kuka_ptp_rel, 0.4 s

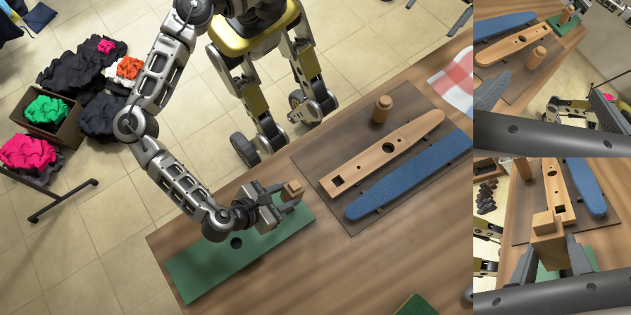R joints 60 64 -68 76 -43 75 -90, 472 -282 109, 4 84 -54, 100 -6 0, 37. L joints 2 58 16 116 -61 82 -29, 360 242 214, 17 -87 -46, -87 -35 35, 110. Torso joints 369. Base. Camera 705 -429 998, -40 11 -91, 57 81 -16

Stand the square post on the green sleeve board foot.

R: PTP_REL {A1 -5.22, A2 -4.78, A3 2.93, A4 -14.26, A5 9.97, A6 8.31, A7 -11.05}
R: GRIP(0.0)
